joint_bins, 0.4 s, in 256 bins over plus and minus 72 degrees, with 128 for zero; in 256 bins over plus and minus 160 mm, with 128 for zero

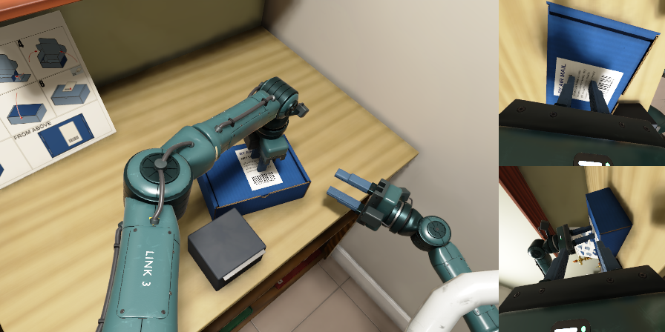R joints 30 26 -36 85 113 -35 17, 565 -33 118, 45 89 -5, -6 -3 -100, 53. L joints 87 15 -97 50 90 -81 -27, 618 140 85, 4 3 -100, -88 -47 -5, 28. Torso joints 376. Base. Camera 101 190 758, 59 -4 -80, 11 -99 13

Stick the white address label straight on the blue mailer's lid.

128 130 131 127 130 125 127 139 129 132 128 141 127 127 137 64 128 128 128 128
